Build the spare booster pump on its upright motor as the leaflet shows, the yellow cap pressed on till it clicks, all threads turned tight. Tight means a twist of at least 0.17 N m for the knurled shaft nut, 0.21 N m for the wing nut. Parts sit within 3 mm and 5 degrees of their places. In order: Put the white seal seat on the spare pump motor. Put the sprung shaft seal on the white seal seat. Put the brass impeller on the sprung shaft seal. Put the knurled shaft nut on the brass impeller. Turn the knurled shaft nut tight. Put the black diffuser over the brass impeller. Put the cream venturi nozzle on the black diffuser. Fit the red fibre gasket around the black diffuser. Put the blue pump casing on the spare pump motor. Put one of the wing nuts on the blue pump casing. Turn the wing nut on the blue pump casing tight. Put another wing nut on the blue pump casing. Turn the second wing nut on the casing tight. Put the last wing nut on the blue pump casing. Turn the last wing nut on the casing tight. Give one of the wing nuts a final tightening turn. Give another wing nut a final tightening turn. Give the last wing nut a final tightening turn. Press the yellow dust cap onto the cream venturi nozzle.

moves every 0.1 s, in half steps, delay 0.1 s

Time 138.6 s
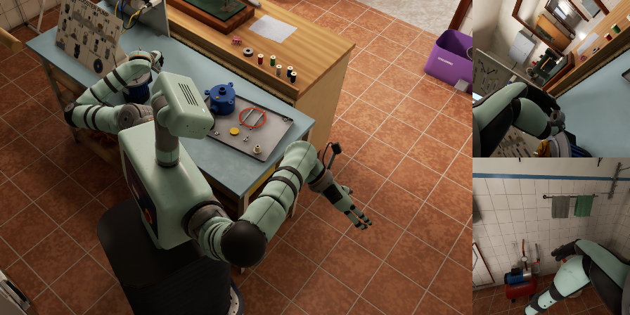C552 R573737400568571518527498404081t513490603i518589604m503590605e500697353 L415793601498595530484529406015t513475604i520448605m505447605e356785526

L444478536492464495500
L446480535492464495500
L448484533490464495500
L448490533488464495500
L448494533488466493500
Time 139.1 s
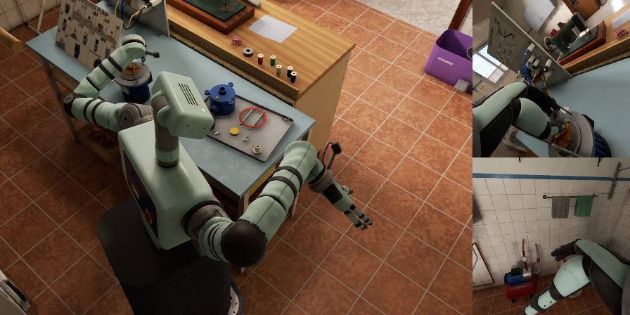C552 R573737400568571518527498404081t513490603i518589604m503590605e499697353 L400789610496598519519519404015t513475604i520448605m505447605e357778532

L450502533488466493500
L450512533486468495500
L454532531486470495500
L459552525486472495500
L475556516490482499500
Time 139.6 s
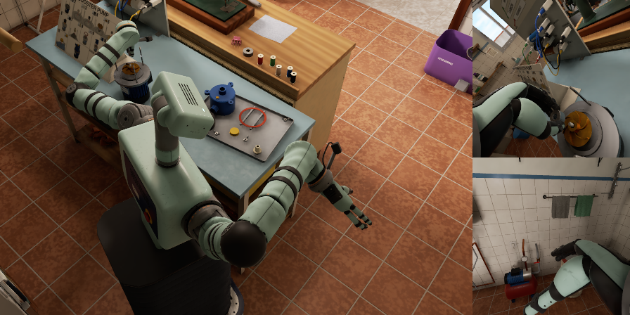C552 R573737400568571518527498404081t513490603i518589604m503590605e499697353 L387795619499600504548504412015t513475604i520448605m505447605e360774537

L488552505496494500500i498507498m500507497
L498530498
L500506496500500500500
hold
hold
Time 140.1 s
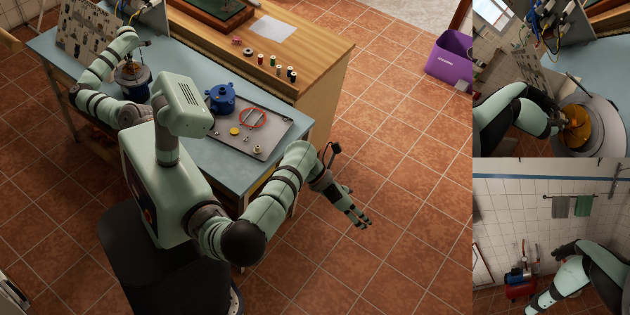C552 R573737400568571518527498404081t513490603i518589604m503590605e499697353 L384804620500600500553500415015t513475604i520448605m505447605e360777537

hold
hold
L502496498
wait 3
L502496498
L502498500
L500500500
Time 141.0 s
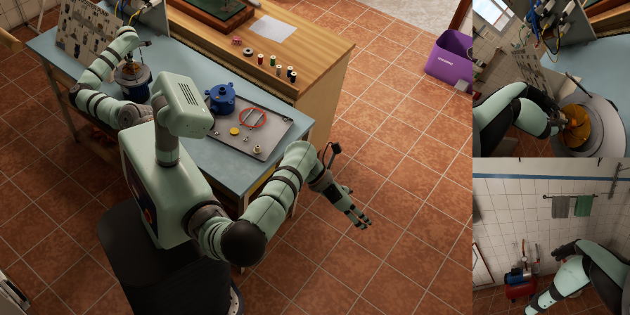C552 R573737400568571518527498404081t513490603i518589604m503590605e499697353 L384804621500600500553500415015t513475604i520448605m505447605e360777537

L500502498
L500502496
L502500496
L502500498
L500502498
